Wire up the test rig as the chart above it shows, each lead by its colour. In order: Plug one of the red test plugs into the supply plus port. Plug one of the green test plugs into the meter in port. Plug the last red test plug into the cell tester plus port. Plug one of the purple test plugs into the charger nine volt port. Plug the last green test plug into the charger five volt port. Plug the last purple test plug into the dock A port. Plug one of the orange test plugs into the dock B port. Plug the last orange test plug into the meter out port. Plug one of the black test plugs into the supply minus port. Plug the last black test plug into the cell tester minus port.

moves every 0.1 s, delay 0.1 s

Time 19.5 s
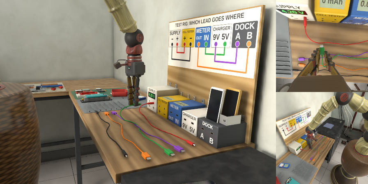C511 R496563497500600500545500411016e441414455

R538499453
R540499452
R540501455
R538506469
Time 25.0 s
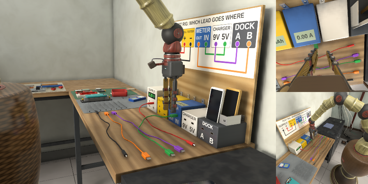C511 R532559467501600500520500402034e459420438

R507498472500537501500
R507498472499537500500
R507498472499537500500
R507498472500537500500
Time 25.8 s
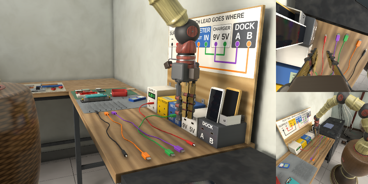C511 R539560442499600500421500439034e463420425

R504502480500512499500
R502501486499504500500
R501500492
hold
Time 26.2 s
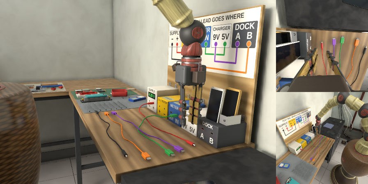C511 R542561434500600500412500452034e465421421

R499498499500500499500
hold
hold
hold
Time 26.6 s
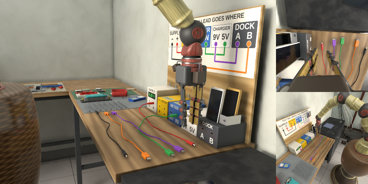C511 R542562434500600500412500452034e465421420

hold
R499507500
R499516500
R499523499
R500524500
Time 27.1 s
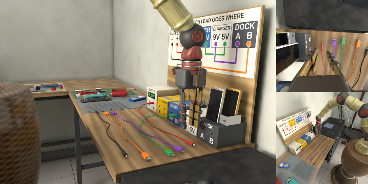C511 R542565434500600500412500452034e466424421

R499524500500501500500
R499520500
R499511499
R498504499
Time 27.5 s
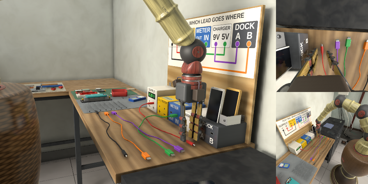C511 R542576434499600500412499453034e470431421

hold
R498499500
R499498500500500500466
hold
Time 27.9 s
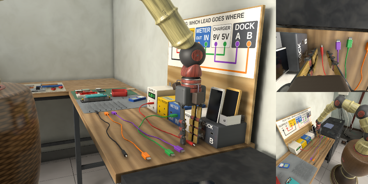C511 R542578434500600500412500453034e471432421

hold
hold
hold
hold
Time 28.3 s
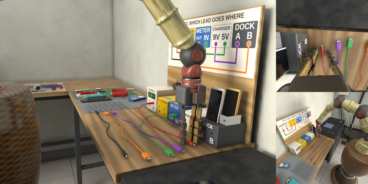C511 R542578434500600500412500453029e471432421

hold
hold
hold
hold
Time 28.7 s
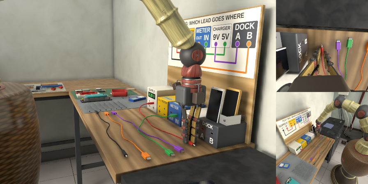C511 R542578434500600500412500453010e471432421

hold
hold
hold
hold
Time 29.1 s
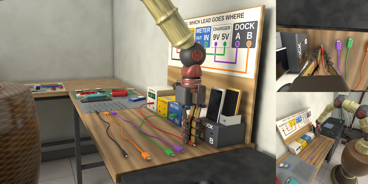C511 R542578434500600500412500453010e471432421

R499487500
R498475501500497500500
R495466507500487500500
R491466515500475500500
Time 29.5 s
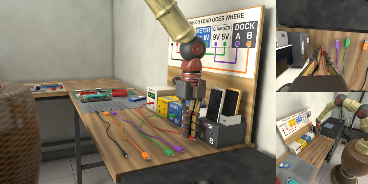C511 R542571434500600500414500449009e469428421

R488474523500467500500
R486485528500464500500
R484494530500463500500
R484497532500462500500
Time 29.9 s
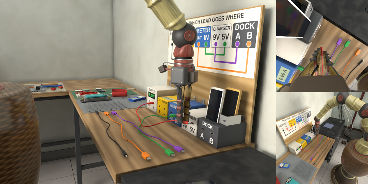C511 R536563445500600500449500414009e463421425

R483498531500462501500
R482498531500462500500
R483498531500462500500
R482498533500464500500
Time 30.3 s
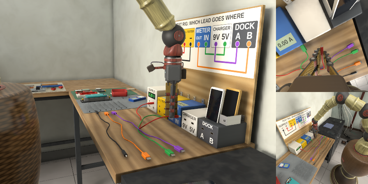C511 R529563459500600500504500400009e459419433

R479498541501473500500
R475498549501484500500
R472498553500493500500
R472499555
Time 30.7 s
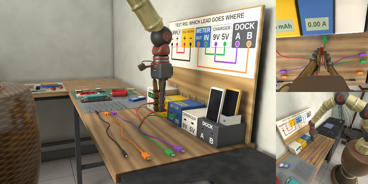C511 R520562477500600500538499408009e454418442

R473499555
R477500553
R489505545
R503510534
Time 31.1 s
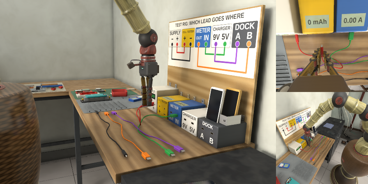C511 R509563501501600499539499408009e448419455

R510511520
R511507508
R506502501
R501499499501500500500
